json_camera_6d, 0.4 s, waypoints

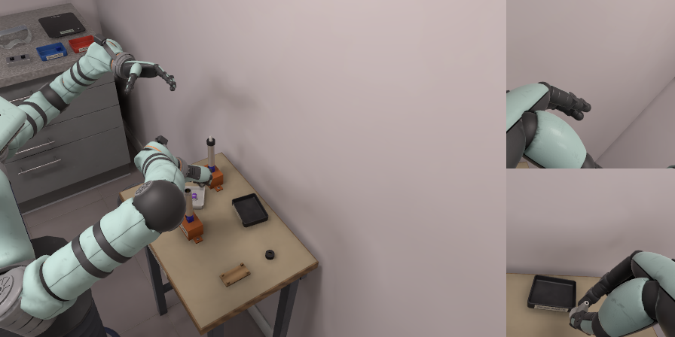R -141 37 1200, -3 35 94, 100 4 2, 0, tips 13 31 104, 14 48 105, 6 37 53. L -240 -191 1023, 26 71 -65, -97 17 -20, 81, tips 13 10 103, 18 -89 104, 3 -89 105. Base. Camera 1905, 5 -72 -70
{"right": {"position": [-0.141, 0.037, 1.200], "rotation": [0.033, -0.935, 0.353, 0.999, 0.042, 0.019], "gripper": 0.000, "thumb": [0.013, 0.031, 0.104], "index": [0.014, 0.048, 0.105], "middle": [0.006, 0.037, 0.053]}, "left": {"position": [-0.240, -0.191, 1.023], "rotation": [0.034, -0.680, -0.733, -0.966, 0.166, -0.198], "gripper": 0.081, "thumb": [0.013, 0.010, 0.103], "index": [0.018, -0.089, 0.104], "middle": [0.003, -0.089, 0.105]}, "base": [0.000, 0.000, 0.000]}

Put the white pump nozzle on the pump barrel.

{"right": {"position": [-0.182, 0.044, 1.206], "rotation": [0.047, -0.932, 0.359, 0.998, 0.057, 0.017], "gripper": 0.000, "thumb": [0.014, 0.041, 0.100], "index": [0.015, 0.038, 0.101], "middle": [0.006, 0.037, 0.054]}, "left": {"position": [-0.240, -0.190, 1.023], "rotation": [0.035, -0.679, -0.734, -0.966, 0.166, -0.199], "gripper": 0.081, "thumb": [0.013, 0.010, 0.103], "index": [0.018, -0.089, 0.104], "middle": [0.003, -0.089, 0.105]}, "base": [0.000, 0.000, 0.000]}
